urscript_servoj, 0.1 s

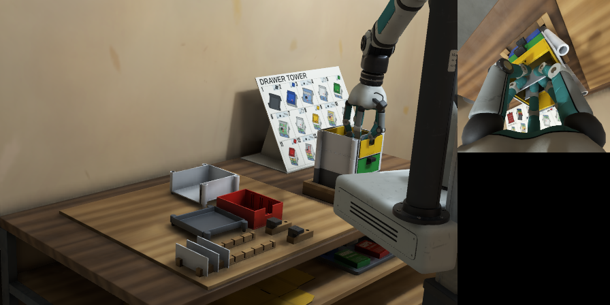R joints 15 33 94 5 51 -41, 632 -140 970, 7 5 -100, 92 39 8, 18, tips 0 -20 144, 14 -6 146, 8 13 149, -8 13 149, -21 -6 148. Torso joints 685. Base. Camera -932 890 1447, 89 -37 -28, -37 -93 5
servoj([0.2690, 0.5684, 1.6322, 0.0819, 0.8847, -0.7237])
rq_move(225)
set_thumb([0.000, -0.020, 0.144])
set_index([0.014, -0.006, 0.146])
set_middle([0.008, 0.013, 0.149])
set_ring([-0.008, 0.013, 0.149])
set_little([-0.021, -0.006, 0.148])
set_torso([0.685])
set_base([0.000, 0.000, 0.0000])

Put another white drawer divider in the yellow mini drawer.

servoj([0.2694, 0.5693, 1.6331, 0.0828, 0.8830, -0.7252])
rq_move(181)
set_thumb([0.000, -0.038, 0.146])
set_index([0.026, -0.009, 0.146])
set_middle([0.017, 0.024, 0.147])
set_ring([-0.017, 0.024, 0.147])
set_little([-0.029, -0.008, 0.147])
set_base([0.000, 0.000, -0.0001])
